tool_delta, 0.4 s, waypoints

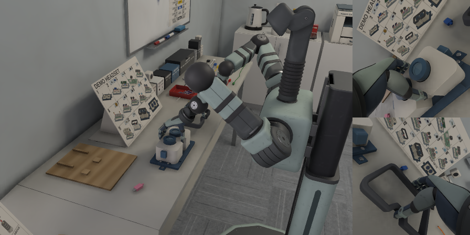R 110 699 1351, 0 100 -1, -94 0 35, 74, tips 13 -5 105, 17 81 106, 3 82 105, -11 82 102. L 6 683 1115, -4 100 -3, 93 2 -36, 73, tips 12 2 104, 17 -84 106, 3 -83 105, -11 -83 102. Base. Camera 752, 1 47 88, 100 -3 0

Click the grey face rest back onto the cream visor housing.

R500501500500500500486t499529501i499482501m500491500r501495501 L500500506499500501485t502468498i501516502m500511500r501505501 B500500500
